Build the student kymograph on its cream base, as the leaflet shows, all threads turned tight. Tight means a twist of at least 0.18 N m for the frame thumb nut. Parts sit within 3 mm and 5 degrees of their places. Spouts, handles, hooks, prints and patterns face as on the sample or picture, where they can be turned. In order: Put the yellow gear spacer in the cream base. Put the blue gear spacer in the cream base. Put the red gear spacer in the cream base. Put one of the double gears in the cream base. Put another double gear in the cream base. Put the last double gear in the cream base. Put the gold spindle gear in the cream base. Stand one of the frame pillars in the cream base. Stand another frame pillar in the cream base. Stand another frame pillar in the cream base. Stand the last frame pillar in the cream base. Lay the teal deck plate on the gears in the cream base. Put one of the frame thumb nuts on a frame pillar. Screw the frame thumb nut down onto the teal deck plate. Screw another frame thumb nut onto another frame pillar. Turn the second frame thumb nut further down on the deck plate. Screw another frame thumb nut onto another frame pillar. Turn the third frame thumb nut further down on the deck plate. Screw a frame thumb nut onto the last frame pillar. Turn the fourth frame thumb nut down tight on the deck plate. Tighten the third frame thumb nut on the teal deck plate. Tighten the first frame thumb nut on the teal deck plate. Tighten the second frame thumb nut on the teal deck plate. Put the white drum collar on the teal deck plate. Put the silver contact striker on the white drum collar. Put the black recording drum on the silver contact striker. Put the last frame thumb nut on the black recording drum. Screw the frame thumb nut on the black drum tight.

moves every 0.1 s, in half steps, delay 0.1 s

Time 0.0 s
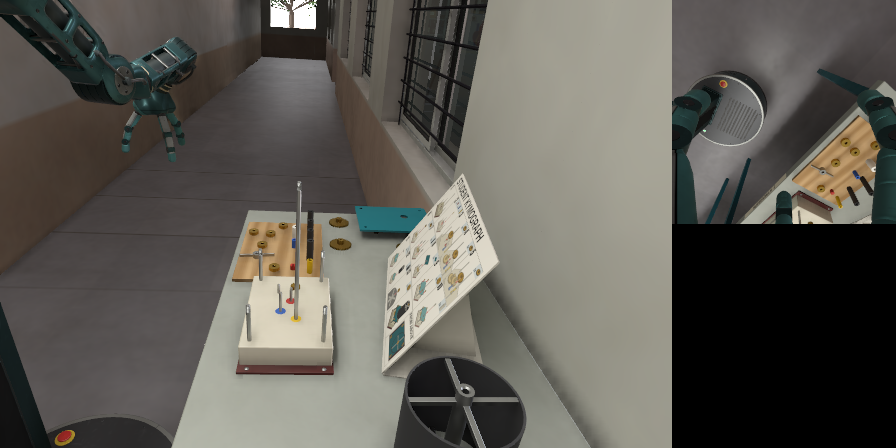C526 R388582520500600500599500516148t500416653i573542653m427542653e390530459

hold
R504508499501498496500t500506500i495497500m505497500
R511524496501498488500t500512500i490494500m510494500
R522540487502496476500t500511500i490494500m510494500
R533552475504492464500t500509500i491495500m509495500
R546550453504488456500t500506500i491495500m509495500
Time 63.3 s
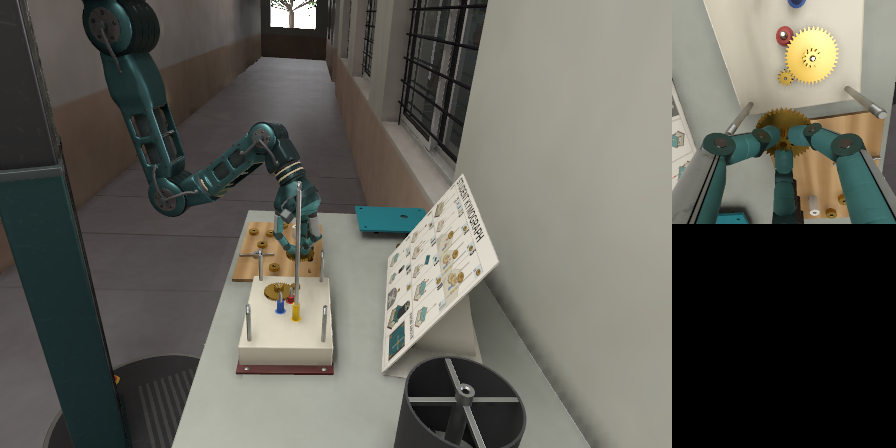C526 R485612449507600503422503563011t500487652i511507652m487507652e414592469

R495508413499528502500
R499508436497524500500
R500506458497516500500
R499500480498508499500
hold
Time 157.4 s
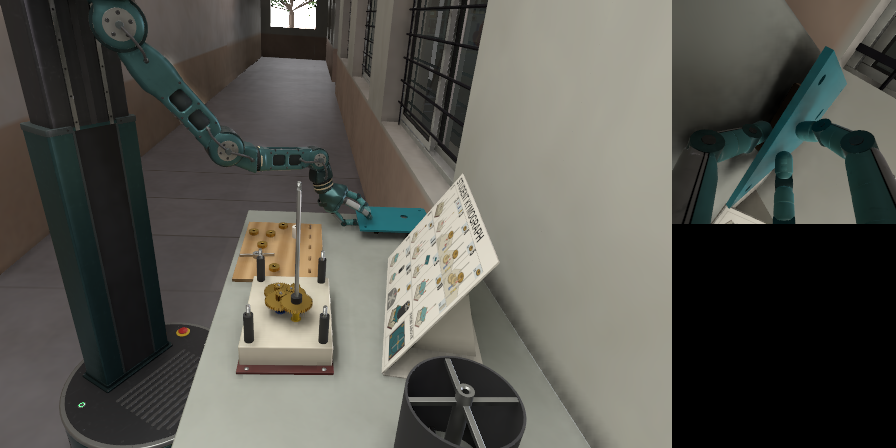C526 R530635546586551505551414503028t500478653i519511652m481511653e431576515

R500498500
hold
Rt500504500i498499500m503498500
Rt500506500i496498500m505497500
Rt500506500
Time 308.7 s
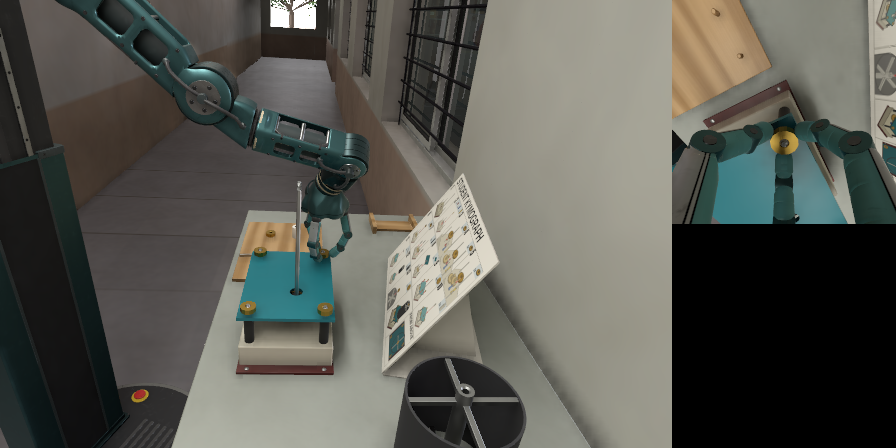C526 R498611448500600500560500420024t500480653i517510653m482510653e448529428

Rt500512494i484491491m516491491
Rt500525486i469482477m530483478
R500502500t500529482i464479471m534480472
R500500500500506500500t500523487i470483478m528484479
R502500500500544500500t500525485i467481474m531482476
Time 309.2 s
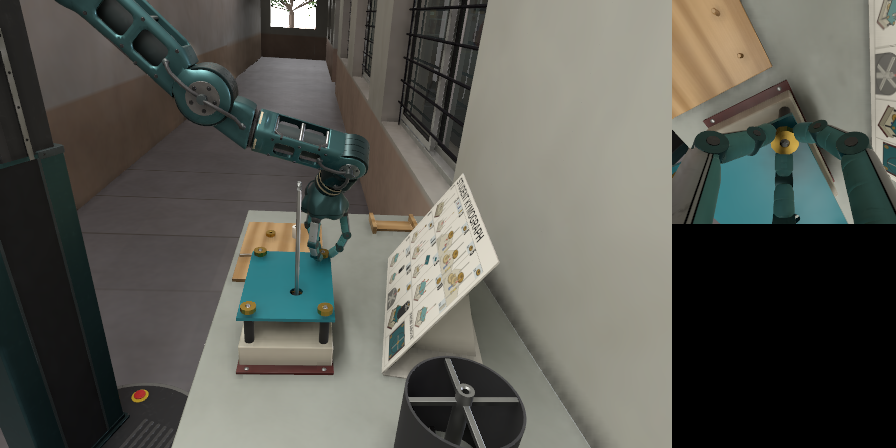C526 R498611448500600500560500420019t500482652i516509652m485509652e448529428

R502500500500586500500
R502500500500604500500t500527484i466480473m533481474
R502500500500608500500t500529481i463478468m536480470
R501500498500608500500t500531480i461477466m537479468
R500500498500604498500
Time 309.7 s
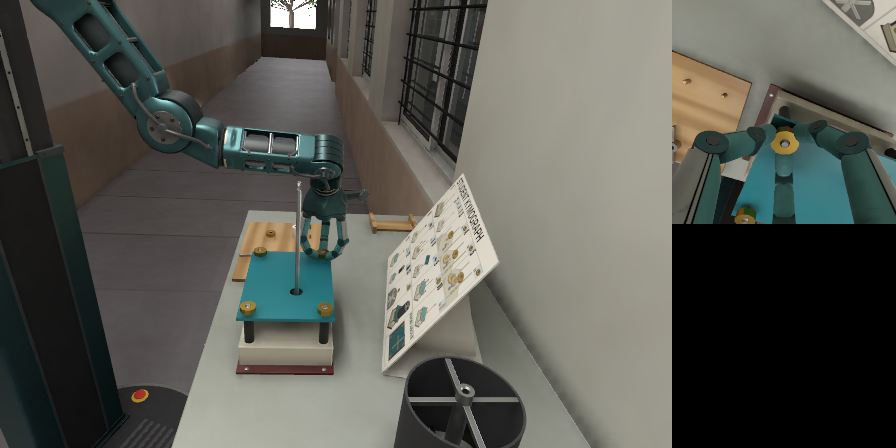C526 R498611448500600500473499404019t500483651i516509652m485509652e429543426

R500500498500586498500
R500500498502564500500
R500500498502536500500
hold
hold
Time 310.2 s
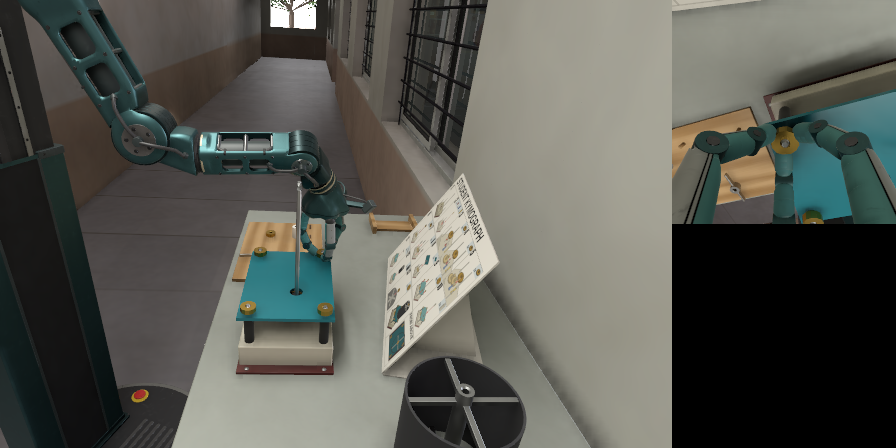C526 R498611448501600500431501428019t500483651i516509652m485509652e421547426

hold
R500500498498524500500
R500500498498548500500
R500500498500556500500
R500500498502554500500
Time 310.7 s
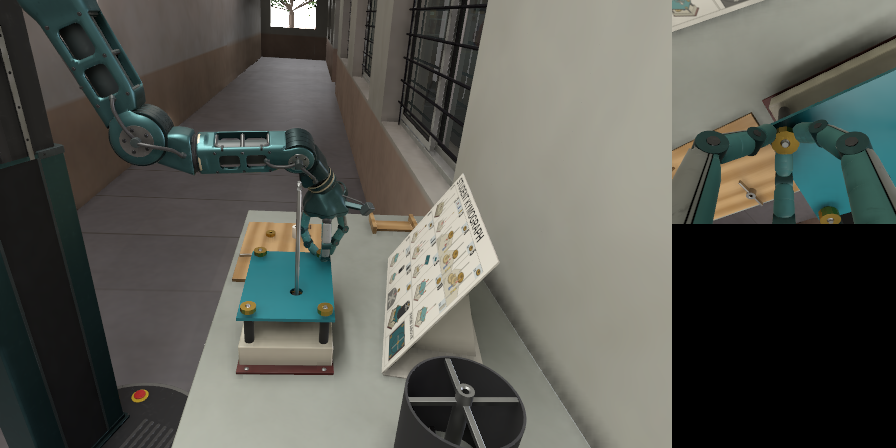C526 R499611448500600499417500444019t500483651i516509652m485509652e419547427

R500500498500534500500
R500500498500514500500
hold
hold
R497500497500498500500t500523486i469481477m530484478
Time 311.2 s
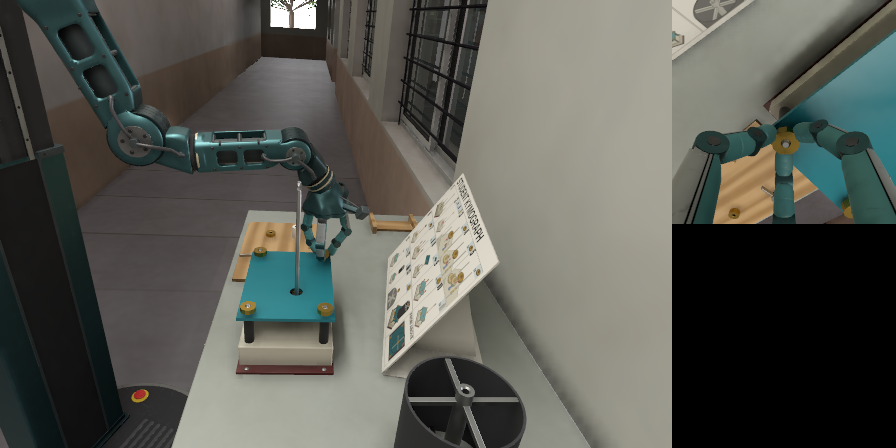C526 R499611448501600500408500462019t500483651i516509652m485509652e418548428

R497500497500494500500t500508496i488493494m511494494
R500500498500482502500t500499500i500500501m499500500
R499500496500466502500t500499500i501500500
R499500496500440500500t500499500i501501500m499501500
R500502498500416500500t500499499i502501499m499500499
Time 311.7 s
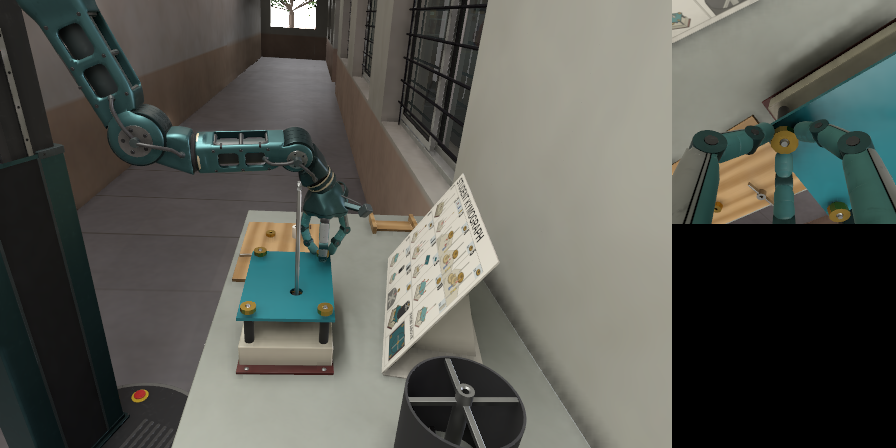C526 R498611448500600499417500444024t500480652i518510653m482510652e419548428

R500502500500404500500t500498499i503502500m498501499
R500500500502402501500t500498499
R500500500502402501500
R502500500502408500500
R502500501500442500500t500501500
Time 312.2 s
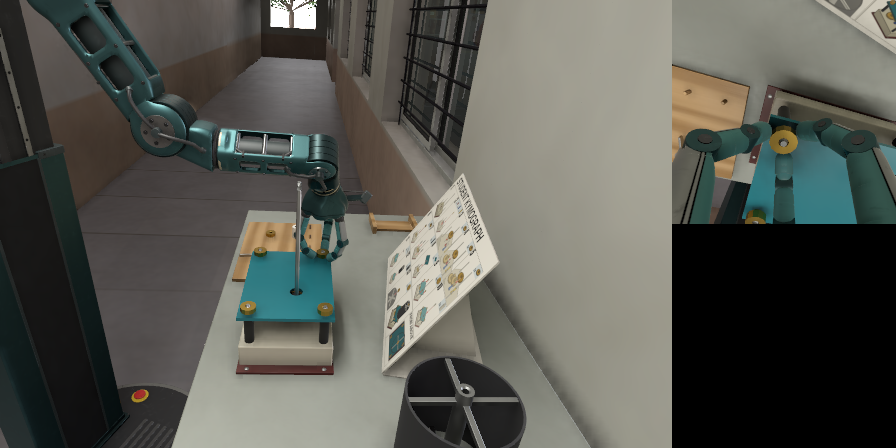C526 R498611447501600500498500400029t500477651i520512652m480511651e433540425

R500500502500480500500i502501500
hold
hold
Rt500500501i499499500m500500501
Rt500502501i497498500m502499501
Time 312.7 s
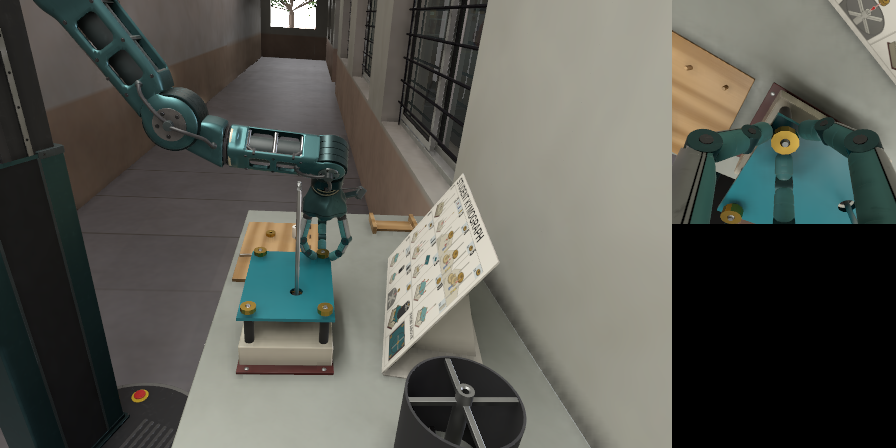C526 R498611448501600500507500400029t500478651i522512652m480511651e435539426

Rm503498501
R502500500t500504500i496498500m504498500
Rt500504500i496498500m504498500
Rt500501500i499500500m501499500
Rt500512494i484491491m516491491
Rt500524486i470483479m531482478
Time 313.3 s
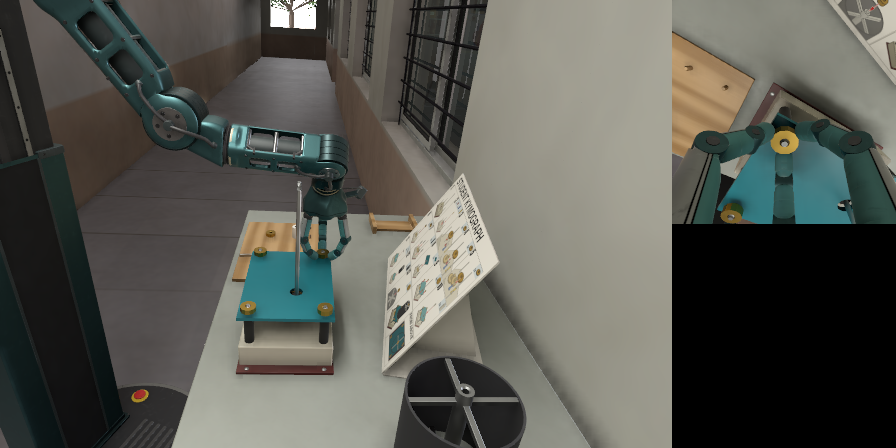C526 R498611448500600500507500400024t500481653i519511653m483510653e435539426

R500500500500504500500t500532479i462478467m539478466
R500500500500522500500i463479468
R500498500500544500500i464479470m537479468
R500498500500554500500
R502500501500554500500
